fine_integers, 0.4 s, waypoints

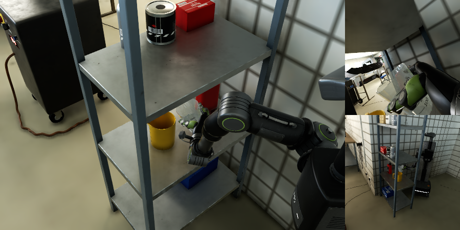R 434 -441 179, 58 -78 -24, -71 -63 32, 80, tips 17 -3 112, 24 97 111, 6 91 114, -11 90 112, -29 90 95. Camera 404 514 1096, 8 -71 -70, -99 -11 0
43377,-44131,17882,19382,-5892,12745,8039,1662,-292,11234,2447,9661,11086,643,9072,11425,-1133,9005,11182,-2897,8982,9485

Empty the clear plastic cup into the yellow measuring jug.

43742,-44560,14988,19715,-5719,11415,6578,1662,2108,11234,2445,8872,11277,644,8347,11428,-1127,8640,11229,-2893,9006,9507
